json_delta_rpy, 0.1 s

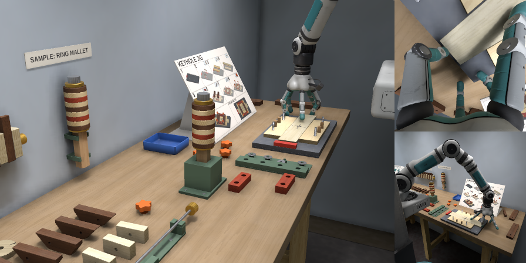R 445 -418 875, 0 0 -100, 100 0 0, 79, tips 0 -47 146, 109 -35 132, 28 38 147, -28 38 147, -111 -36 131. Base. Camera 129 1112 1309, 42 -85 -32, -90 -44 -1

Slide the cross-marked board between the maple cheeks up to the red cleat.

{"arm": {"position": {"x": -0.1, "y": 4.3, "z": -0.6}}}
